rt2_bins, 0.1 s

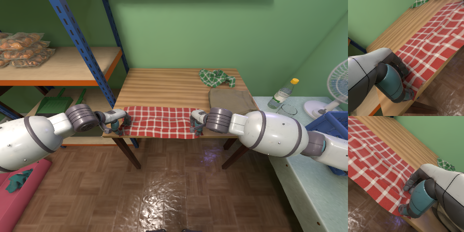R 594 -121 791, 0 1 -100, 98 20 0, 45, tips 21 24 154, 30 90 155, 6 90 155. L 599 286 790, 1 0 -100, -94 35 0, 50, tips 22 -22 153, 30 -92 154, 6 -92 155. Base. Head 0 52. Camera 211 0 1385, 62 0 -78, 0 -100 0

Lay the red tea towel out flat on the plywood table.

0 128 128 133 128 128 128 136 128 128 128 128 128 128 128 128 128 128 128 133 128 128 128 148 128 127 128 128 128 128 128 128 128 128 128 128 128 128
